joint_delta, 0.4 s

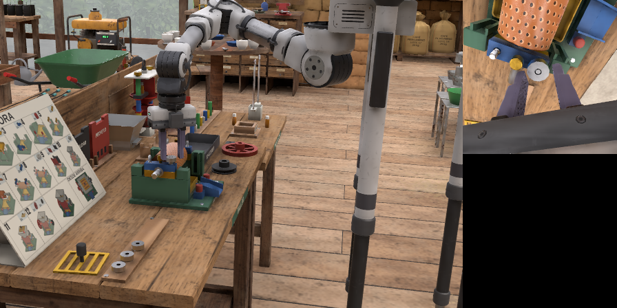R joints 32 107 -98 122 -79 74 144, 600 195 939, 0 1 -100, -83 -55 0, 33. Torso joints 670. Base. Camera 190 1586 1399, 17 -94 -30, -98 -19 2

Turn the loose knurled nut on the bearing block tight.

R459474506426573590207500 T499 B500500500
